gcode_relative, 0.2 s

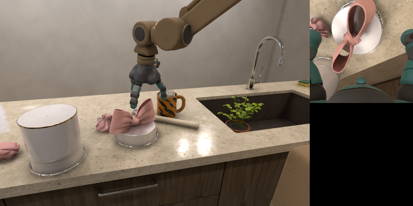R 440 -537 179, 5 -13 -99, -39 91 -14, 126, tips 0 -74 120, 63 37 120, -63 37 120. Camera 542 97 421, -20 -90 -39, -98 22 0

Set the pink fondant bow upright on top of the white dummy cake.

G91 G1 X17.1 Y3.3 Z-34.3 A0.0 B0.0 C0.0 S107.1
M100 (thumb) 0.0 6.9 -0.8
M100 (index) -5.4 -3.1 -0.6
M100 (middle) 5.4 -3.1 -0.6
